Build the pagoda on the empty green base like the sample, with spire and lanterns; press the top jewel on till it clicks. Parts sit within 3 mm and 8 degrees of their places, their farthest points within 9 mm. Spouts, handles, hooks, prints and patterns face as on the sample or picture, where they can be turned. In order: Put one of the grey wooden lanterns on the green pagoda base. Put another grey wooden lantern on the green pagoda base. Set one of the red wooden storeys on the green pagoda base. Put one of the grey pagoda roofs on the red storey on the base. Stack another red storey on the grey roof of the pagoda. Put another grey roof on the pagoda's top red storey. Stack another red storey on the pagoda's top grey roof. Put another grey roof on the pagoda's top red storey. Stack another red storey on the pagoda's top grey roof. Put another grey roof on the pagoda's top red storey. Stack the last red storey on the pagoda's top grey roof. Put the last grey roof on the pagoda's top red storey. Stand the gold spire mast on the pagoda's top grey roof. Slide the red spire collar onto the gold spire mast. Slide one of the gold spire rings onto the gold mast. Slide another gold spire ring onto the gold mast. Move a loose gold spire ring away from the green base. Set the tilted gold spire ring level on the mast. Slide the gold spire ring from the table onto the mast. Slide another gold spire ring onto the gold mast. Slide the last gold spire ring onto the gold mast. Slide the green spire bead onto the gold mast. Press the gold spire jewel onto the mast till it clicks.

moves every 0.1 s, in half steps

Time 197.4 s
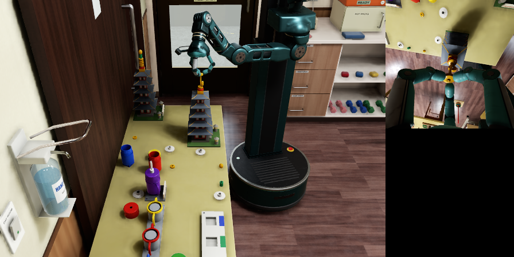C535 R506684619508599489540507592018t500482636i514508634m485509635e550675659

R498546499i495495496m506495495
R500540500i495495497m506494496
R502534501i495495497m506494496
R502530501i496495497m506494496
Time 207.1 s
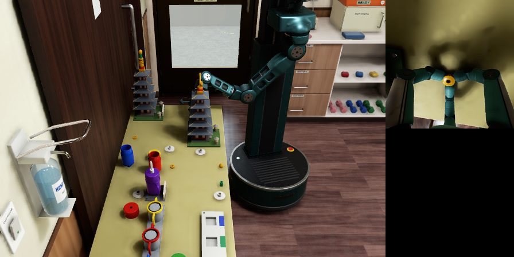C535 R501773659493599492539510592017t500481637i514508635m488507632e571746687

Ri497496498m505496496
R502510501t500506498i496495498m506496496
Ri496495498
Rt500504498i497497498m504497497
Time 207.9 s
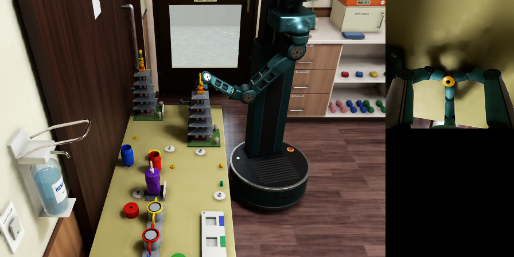C535 R501773659493599492539510592019t500480636i515508634m487508631e571746687

R502494501t500497501i503502501m498501500
R500480500502500501500t500495501i506503502m495503502
R500470500505498509500i506503501m493504503
R503466499507498516500i504502501m494503504
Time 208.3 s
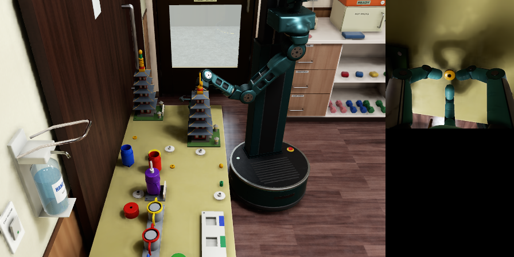C535 R501769660489599495538509592030t500475637i520512636m482511633e571746686

R503458499511494522500
R505450498514490525500t500500499m498501502
R505444498515486527500
R507442498516484530500t500501500
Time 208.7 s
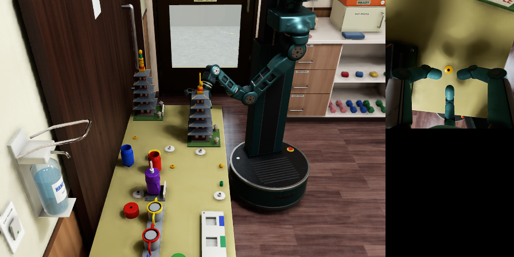C535 R502758659469595503529506596033t500475636i521512636m479512636e573747684

R512440498516484530500
R519442497514484529500
R523444496514484529500
R528446494513486531500
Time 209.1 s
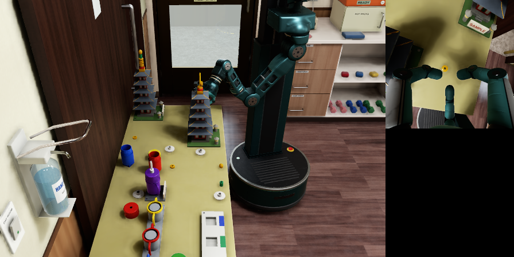C535 R505745659448585508516501599032t500475637i521512636m479512636e575749681

R535444492513488531500
R539446488513488531500
R541446484515490532500
R543444478515492534500
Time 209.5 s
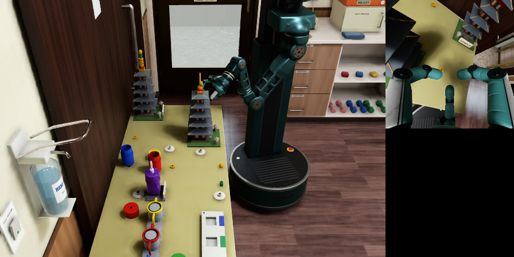C535 R512734657430571510509495599032t500475637i521512636m479512636e580752677

R542442469515492534500
R537438461513492533500
R531436450513490533500
R524432441513490533500
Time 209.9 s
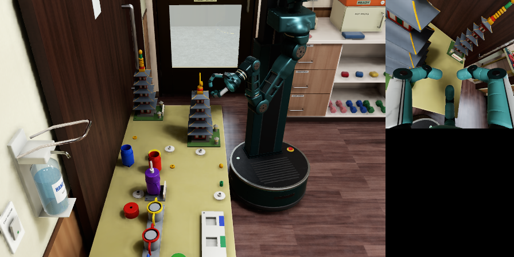C535 R521718647412547510504485599032t500475637i521512636m479512636e585752668

R513430430511490532500
R502430423510490530500
R495432421510488530500
R488436422509488532500
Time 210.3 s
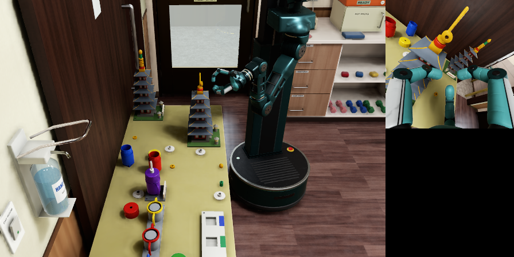C535 R520702630403525506500478598032t500475637i521512636m479512636e588748656

R480446432507488531500
R476460447506488528500
R480476470505490521500
R485492488503494514500
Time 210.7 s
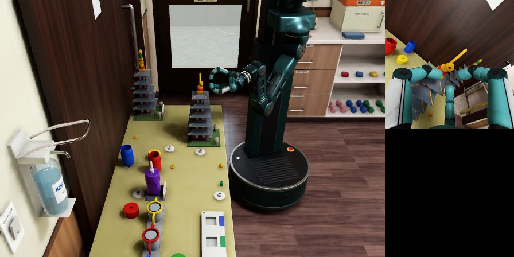C535 R516694620400507500498474597032t500475637i521512636m479512636e589747653

R493498497
R498500499499498502500
hold
hold
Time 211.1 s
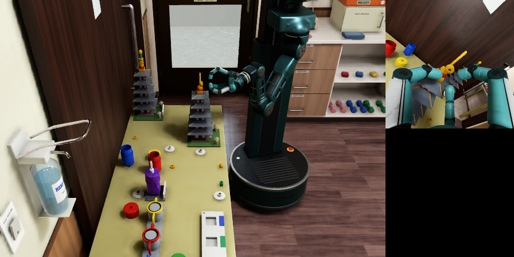C535 R515694620400505499497474597032t500475637i521512636m479512636e589748654

R491500501
R481500499
R472502500
R468502498
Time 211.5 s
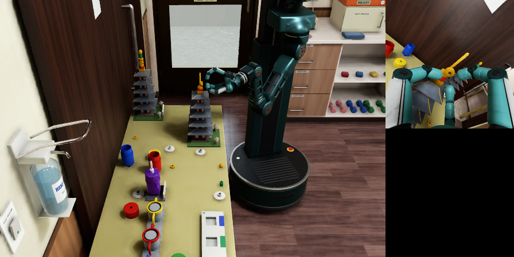C535 R511694620400506499497474597032t500475637i521512636m479512636e587747655

R470502499
R477500499
R482500502
R488500502
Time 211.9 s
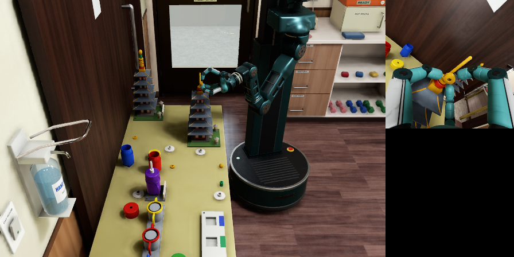C535 R506694620400505499497474597032t500475637i521512636m479512636e585746656

R494500500
hold
hold
Rt500503500i498499501m502499501
Rt500505500i496498501m504498501
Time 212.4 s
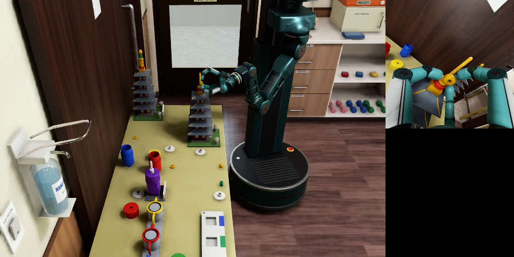C535 R505694620400505499497474597030t500477637i520512636m480512636e584746656

Rt500505500
Rt500504500i495497500m505497500
Rt500504500i495497500m505497500
Ri495497500m505497500
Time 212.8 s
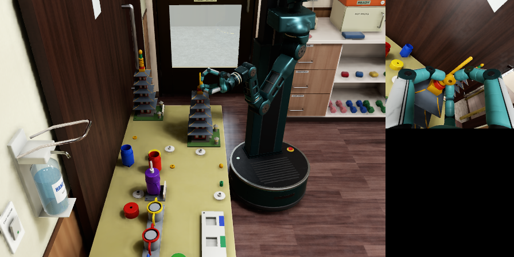C535 R505694620400505499497474597020t500482637i516509637m484509637e584746656

Rt500499499i499499499m501499499
Rt500501498i496498497m504498497
Rt500504496i493496494m507496494
Rt500506496i491495493m509495493
